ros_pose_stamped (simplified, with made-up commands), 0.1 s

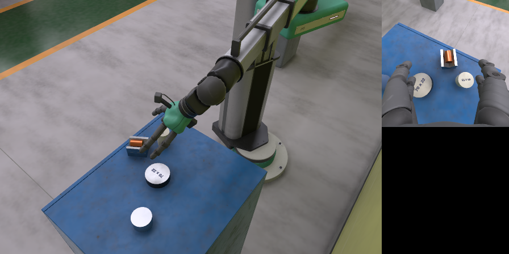R 336 -845 112, -42 -51 -76, -77 63 0, 126, tips 19 -74 147, 18 74 147, -18 74 147, -18 -74 147. Camera 908 -1061 790, -58 35 -73, 51 86 0
pose: {position: {x: 0.3357, y: -0.8446, z: 0.1123}, orientation: {x: 0.401, y: -0.847, z: 0.149, w: 0.316}}
gripper: {position: 0.1261}
thumb: {thumb_x: 0.0189, thumb_y: -0.0743, thumb_z: 0.1470}
index: {index_x: 0.0184, index_y: 0.0738, index_z: 0.1469}
middle: {middle_x: -0.0184, middle_y: 0.0736, middle_z: 0.1470}
ring: {ring_x: -0.0184, ring_y: -0.0740, ring_z: 0.1471}

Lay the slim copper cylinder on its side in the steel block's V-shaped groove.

finished: true
